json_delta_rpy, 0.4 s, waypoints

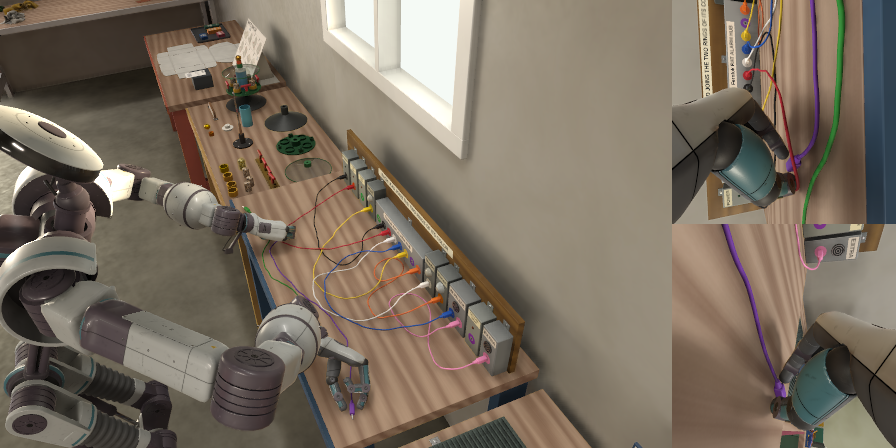R 620 -420 17, -23 -74 -63, 95 -32 3, 10, tips 21 37 153, 23 80 155, 8 54 93. L 660 309 17, 49 60 -63, -79 61 -3, 10, tips 21 -37 153, 23 -79 155, 8 -54 93. Base. Camera 375 -1187 1194, 24 76 -61, 93 -35 -7

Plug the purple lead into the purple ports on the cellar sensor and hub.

{"right": {"position": {"x": -0.3, "y": -0.3, "z": -1.5}, "rotation": {"roll": 0.1, "pitch": 0.1, "yaw": 0.0}, "thumb": {"thumb_x": 2.0, "thumb_y": -0.1, "thumb_z": 1.0}, "index": {"index_x": 0.2, "index_y": -0.7, "index_z": -0.1}, "middle": {"middle_x": -0.1, "middle_y": 0.1, "middle_z": 0.0}}, "left": {"position": {"x": -17.8, "y": -7.6, "z": 0.7}, "rotation": {"roll": -0.2, "pitch": 0.2, "yaw": -11.8}, "grip": 0.00, "thumb": {"thumb_x": 2.7, "thumb_y": -18.3, "thumb_z": -5.2}, "index": {"index_x": 2.7, "index_y": 16.5, "index_z": -4.7}, "middle": {"middle_x": 0.0, "middle_y": 1.0, "middle_z": -4.0}}, "base": {"forward": -0.1, "left": 0.0, "turn_left": 0.0}}
